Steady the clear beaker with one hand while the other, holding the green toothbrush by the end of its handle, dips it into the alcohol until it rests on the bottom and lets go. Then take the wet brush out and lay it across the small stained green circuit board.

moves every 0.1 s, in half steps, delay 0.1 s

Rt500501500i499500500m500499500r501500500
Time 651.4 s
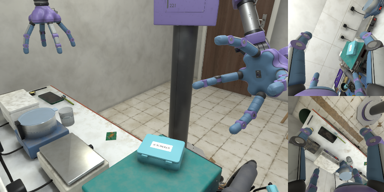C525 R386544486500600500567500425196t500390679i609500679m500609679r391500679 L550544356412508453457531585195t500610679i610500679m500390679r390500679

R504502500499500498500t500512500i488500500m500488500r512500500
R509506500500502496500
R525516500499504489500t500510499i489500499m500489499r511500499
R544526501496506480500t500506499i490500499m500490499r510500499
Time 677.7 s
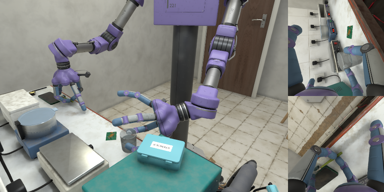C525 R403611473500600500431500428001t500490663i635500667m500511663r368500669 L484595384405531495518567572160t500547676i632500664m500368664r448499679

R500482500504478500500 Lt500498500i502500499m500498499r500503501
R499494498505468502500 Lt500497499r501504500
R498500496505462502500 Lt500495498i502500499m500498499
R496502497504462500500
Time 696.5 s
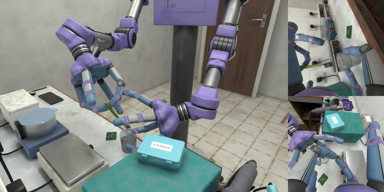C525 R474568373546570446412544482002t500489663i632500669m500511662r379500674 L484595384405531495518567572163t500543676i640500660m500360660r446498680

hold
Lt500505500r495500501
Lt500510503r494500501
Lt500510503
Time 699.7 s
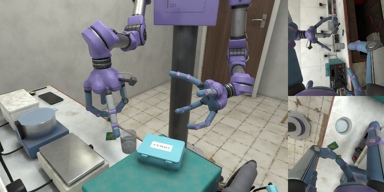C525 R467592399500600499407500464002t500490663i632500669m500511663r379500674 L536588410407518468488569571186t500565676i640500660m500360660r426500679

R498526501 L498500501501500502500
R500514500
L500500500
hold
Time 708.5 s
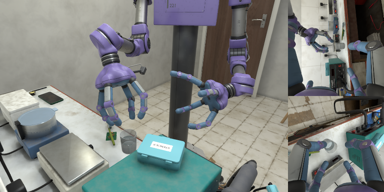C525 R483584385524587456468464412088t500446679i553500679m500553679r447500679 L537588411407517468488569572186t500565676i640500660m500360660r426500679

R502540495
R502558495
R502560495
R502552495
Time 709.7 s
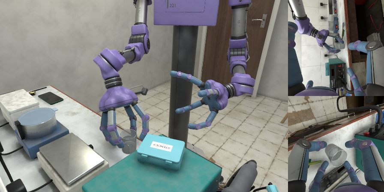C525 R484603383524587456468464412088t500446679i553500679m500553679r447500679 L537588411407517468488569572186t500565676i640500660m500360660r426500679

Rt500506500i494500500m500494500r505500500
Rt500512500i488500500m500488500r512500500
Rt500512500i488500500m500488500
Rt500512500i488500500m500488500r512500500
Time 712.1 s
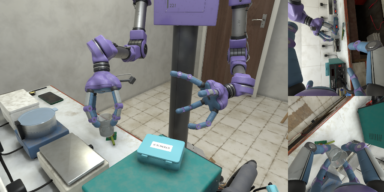C525 R460594399504586450435464433055t500463679i537500679m499538679r463500679 L537588411407517468488569572186t500565676i640500660m500360660r426500679

R429500545500540500500
R431504544501538502500
R429508545503538501500
R431508544500538500500
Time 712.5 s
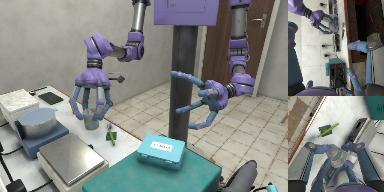C525 R446594407492586450420465452055t500463679i537500679m499538679r463500679 L537588411407517468488569572186t500565676i640500660m500360660r426500679

R431510544500538500500
R431510544501538502500
R431510544501538502500
R434512542500536500500
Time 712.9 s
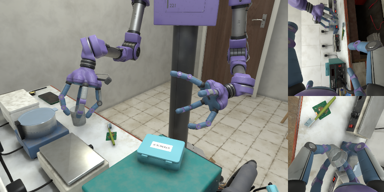C525 R429597418477587456409465479055t500463679i537500679m499538679r463500679 L537588411407517468488569572186t500565676i640500660m500360660r426500679

R439514538500532500500
R456520528501522502500
R474524519501512502500
R487522509
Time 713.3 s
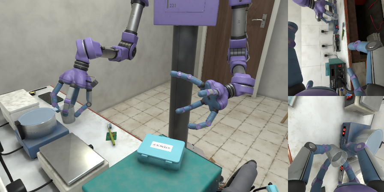C525 R418599425469587461406465497055t500463679i537500679m499538679r463500679 L536588411407517468488569572186t500565676i640500660m500360660r426500679

R493516504
R498508501
R500504500
hold
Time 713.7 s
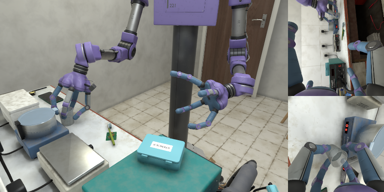C525 R416603426468587462407465498055t500463679i537500679m499538679r463500679 L537588411407517468488569572186t500565676i640500660m500360660r426500679

hold
Rt500503498i495500498m501496498r504500498
Rt500501500i498500500m500498500r501500500
Rt500499500i501500500m500501500r499500500
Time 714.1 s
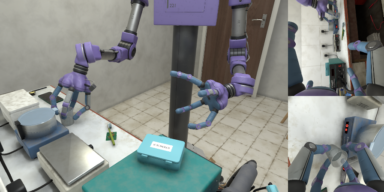C525 R416603426468587462407465498055t500464679i537500679m500538679r463501679 L537588411407517468488569572186t500565676i640500660m500360660r426500679

Rt500497500i503500500m500503500r497500500
Rt500495500i505500500m500505500r495500500
Rt500483500i516500499m500516499r483499500
Rt500486500i514500500m500513500r486499500
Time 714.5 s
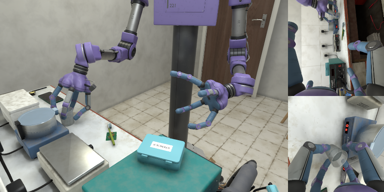C525 R416603426468587462407465498062t500460679i540500679m500541679r460501679 L536588411407517468488569572186t500565676i640500660m500360660r426500679

hold
Ri503500500r497500500
hold
hold
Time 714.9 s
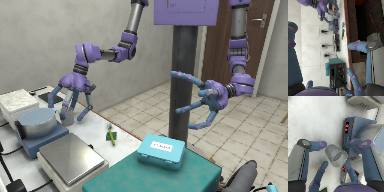C525 R416603426468587462407464498088t500446679i554500679m500554679r446500679 L537588411407517468488569572186t500565676i640500660m500360660r426500679

hold
R500494500
R501484502
R502464504
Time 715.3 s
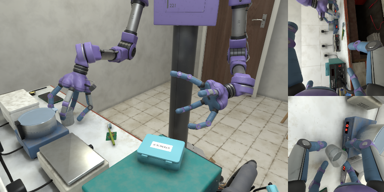C525 R416603426468587462407464498088t500446679i554500679m500554679r446500679 L537588411407517468488569572186t500565676i640500660m500360660r426500679

R505446504
R507426508
R509414513
R519414531
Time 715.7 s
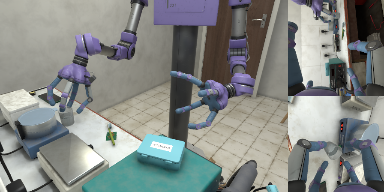C525 R417590428468586461407464498088t500446679i554500679m500554679r446500679 L537588411407517468488569572186t500565676i640500660m500360660r426500679

R530424552
R538438570
R538450575
R530468556
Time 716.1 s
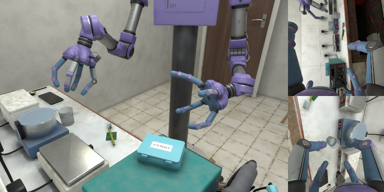C525 R423576437467586461407464498088t500446679i554500679m500554679r446500679 L537588411407517468488569572186t500565676i640500660m500360660r426500679

R518482533
hold
R502500504
hold
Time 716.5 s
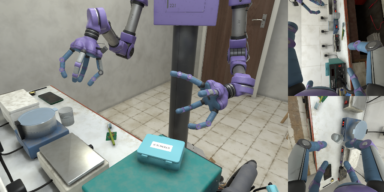C525 R427571446467586461407464498088t500446679i554500679m500554679r446500679 L537588411407517468488569572186t500565676i640500660m500360660r426500679

hold
hold
hold
hold
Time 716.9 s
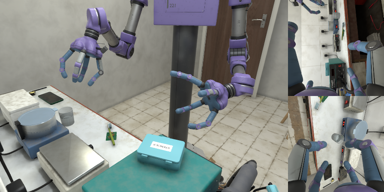C525 R427571446468587462407464498088t500446679i554500679m500554679r446500679 L537588411407517468488569572186t500565676i640500660m500360660r426500679

hold
hold
hold
hold
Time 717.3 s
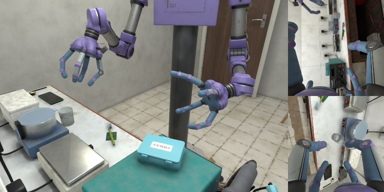C525 R427571446468587462407464498088t500446679i554500679m500554679r446500679 L537588411407517468488569572186t500565676i640500660m500360660r426500679

hold
hold
hold
hold
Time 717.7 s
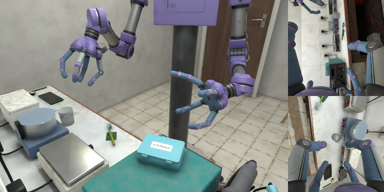C525 R427571446468587462407464498088t500446679i554500679m500554679r446500679 L537588411407517468488569572186t500565676i640500660m500360660r426500679

hold
hold
hold
hold
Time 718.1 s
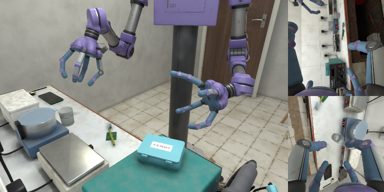C525 R427571446468587462407464498088t500446679i554500679m500554679r446500679 L537588411407517468488569572186t500565676i640500660m500360660r426500679

done
